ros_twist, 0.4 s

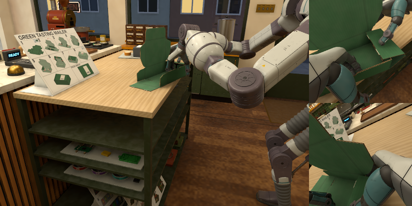R 775 -90 934, -2 84 -55, 97 -11 -20, 84, tips 22 5 153, 29 110 155, 5 110 155. L 683 50 901, -27 -18 -95, -94 28 21, 60, tips 21 -18 153, 30 -98 154, 6 -99 154. Base. Camera 469 1294 1240, 26 -88 -39, -96 -29 1

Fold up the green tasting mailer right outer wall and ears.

right_twist: {linear: {x: 0.001, y: 0.007, z: -0.001}, angular: {x: -0.01, y: -0.01, z: 0.16}}
right_gripper: {position: 0.069}
right_thumb: {thumb_x: -0.002, thumb_y: 0.003, thumb_z: 0.000}
right_index: {index_x: 0.000, index_y: 0.000, index_z: 0.000}
right_middle: {middle_x: 0.000, middle_y: 0.000, middle_z: 0.000}
left_twist: {linear: {x: -0.041, y: -0.005, z: 0.002}, angular: {x: 0.01, y: -0.01, z: 0.18}}
left_gripper: {position: 0.062}
left_thumb: {thumb_x: 0.000, thumb_y: 0.000, thumb_z: 0.000}
left_index: {index_x: 0.000, index_y: -0.002, index_z: 0.002}
left_middle: {middle_x: 0.000, middle_y: 0.000, middle_z: 0.000}
cmd_vel: {linear: {x: 0.000, y: 0.000}, angular: {z: 0.000}}
